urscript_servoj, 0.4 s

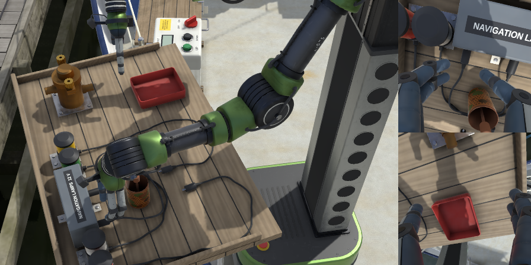R joints 4 19 84 44 -100 93, 595 -166 138, 5 6 -100, 2 -100 -5, 126, tips 0 -75 146, 12 74 147, -12 74 147. L joints 19 24 70 37 -83 86, 654 355 100, 18 13 -97, 34 -94 -6, 44, tips 0 31 145, 12 -30 146, -12 -30 146. Torso joints 772. Base. Camera 548 1153 1241, -10 -66 -75, -99 15 0
servoj([0.0611, 0.3307, 1.4587, 0.7710, -1.7416, 1.6211]) # right
rq_move(0) # right
set_thumb([0.000, -0.075, 0.146]) # right
set_index([0.012, 0.074, 0.147]) # right
set_middle([-0.012, 0.074, 0.147]) # right
servoj([0.3251, 0.4195, 1.2265, 0.6403, -1.4464, 1.4923]) # left
rq_move(166) # left
set_thumb([0.000, 0.031, 0.145]) # left
set_index([0.012, -0.030, 0.146]) # left
set_middle([-0.012, -0.030, 0.146]) # left
set_torso([0.772])
set_base([0.000, 0.000, 0.0000])

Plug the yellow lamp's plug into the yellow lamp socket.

servoj([0.0607, 0.3313, 1.4574, 0.7706, -1.7408, 1.6209]) # right
servoj([0.2651, 0.0894, 1.7124, 0.6305, -1.2603, 1.4312]) # left
rq_move(165) # left
set_base([0.000, 0.000, 0.0002])
